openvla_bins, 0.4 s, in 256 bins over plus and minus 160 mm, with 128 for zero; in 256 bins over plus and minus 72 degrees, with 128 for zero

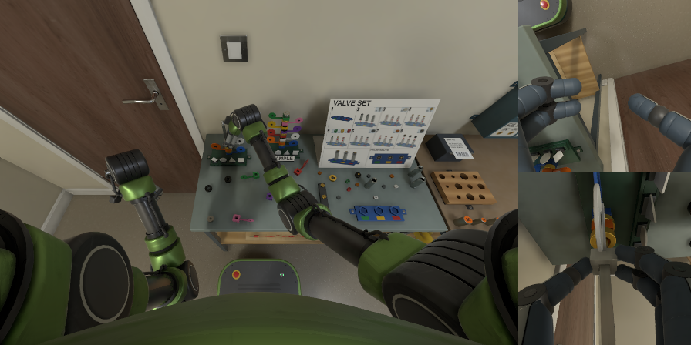R -138 -139 855, -43 46 78, 3 87 -50, 21, tips 0 -20 145, 12 19 146, -12 18 146. L -392 73 694, 0 50 87, -93 -32 19, 43, tips 0 31 129, 12 -29 130, -12 -29 131. Base. Head 0 60. Camera 1551, 0 -50 -87

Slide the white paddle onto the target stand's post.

128 132 133 128 128 128 12 128 128 128 128 128 128 128 128 128 128 128 128 128 128 128 87 128 128 128 128 128 128 128 128 128 128 128 128 128 128
